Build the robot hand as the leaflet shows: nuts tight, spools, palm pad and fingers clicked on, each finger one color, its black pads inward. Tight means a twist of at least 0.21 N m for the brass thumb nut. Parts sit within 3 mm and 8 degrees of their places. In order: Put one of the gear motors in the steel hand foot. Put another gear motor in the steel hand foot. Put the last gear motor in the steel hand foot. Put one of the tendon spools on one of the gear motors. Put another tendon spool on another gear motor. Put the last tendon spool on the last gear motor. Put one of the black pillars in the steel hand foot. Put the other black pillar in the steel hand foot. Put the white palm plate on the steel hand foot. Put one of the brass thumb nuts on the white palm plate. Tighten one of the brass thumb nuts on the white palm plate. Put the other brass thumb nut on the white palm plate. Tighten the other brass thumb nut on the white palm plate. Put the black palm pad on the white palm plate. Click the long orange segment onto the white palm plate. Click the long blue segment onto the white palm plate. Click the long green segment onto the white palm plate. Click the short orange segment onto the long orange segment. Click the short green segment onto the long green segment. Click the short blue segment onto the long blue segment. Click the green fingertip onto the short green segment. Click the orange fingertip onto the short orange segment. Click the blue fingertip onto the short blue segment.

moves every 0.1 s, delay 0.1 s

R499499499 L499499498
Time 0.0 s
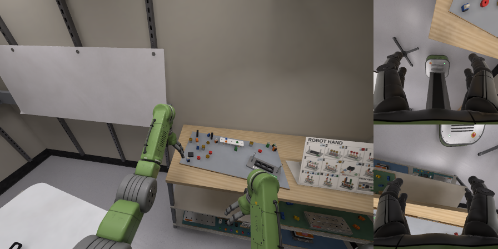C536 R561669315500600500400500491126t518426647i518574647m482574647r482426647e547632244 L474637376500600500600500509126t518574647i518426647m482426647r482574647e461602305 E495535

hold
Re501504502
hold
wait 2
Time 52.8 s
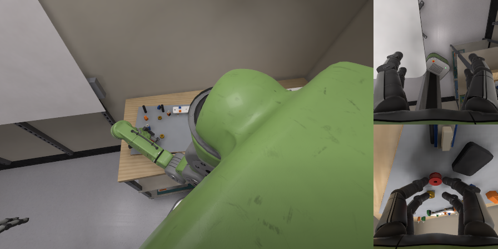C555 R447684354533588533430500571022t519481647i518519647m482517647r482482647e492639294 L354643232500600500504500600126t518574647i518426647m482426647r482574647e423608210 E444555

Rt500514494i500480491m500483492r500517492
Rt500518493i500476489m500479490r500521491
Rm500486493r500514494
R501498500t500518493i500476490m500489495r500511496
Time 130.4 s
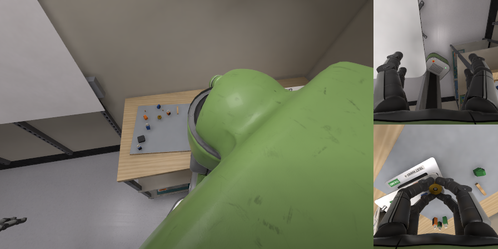C555 R535663375500600500436500576000t519493646i518506646m482507646r482495646e521623302 L354641232500600500504500600126t518574647i518426647m482426647r482574647e422606210 E444555

R501498499500542500500t499513493i500480489m500480489r500520489
R501498499500529500500t499514493m500479488r500521488e500500502
R501498499500520500500i500480489
R501498499500517500500t500509496i500486493m500485493r500514493
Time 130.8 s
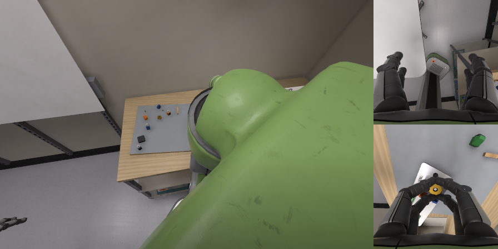C555 R535663375501600500484501599000t519494645i518505646m482506646r482495646e521624303 L354642232500600500504500600126t518574647i518426647m482426647r482574647e422606209 E444555

R501498499501516500500
R501498499501516500500
R501499499500524500500t499509496
R501499499500537500500
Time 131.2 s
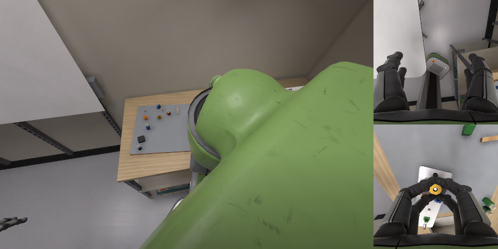C555 R535663375501600500510500600000t519494645i518506646m482506646r482495646e521625303 L354642232500600500504500600126t518574647i518426647m482426647r482574647e422606210 E444555

R501498499500538500500
R501499499500528500500t499510495i500485492m500484492r500516492
R500499499500520500500i500486493m500485493r500515493
R500498499501517500500i500485492m500484492r500516492
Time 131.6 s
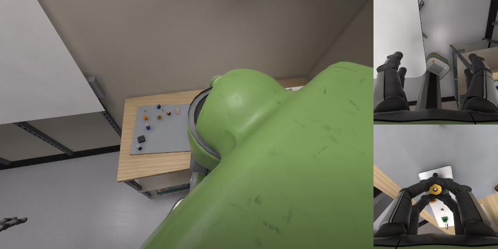C555 R535663375501600500554500584000t519494646i518506646m482506646r482495646e521627304 L354642232500600500504500600126t518574647i518426647m482426647r482574647e422606210 E444555

R501499499501516500500t500509496i500486493m500485493r500515493
R501499499500516500500
R500498499500512500500
R500499499500506500500
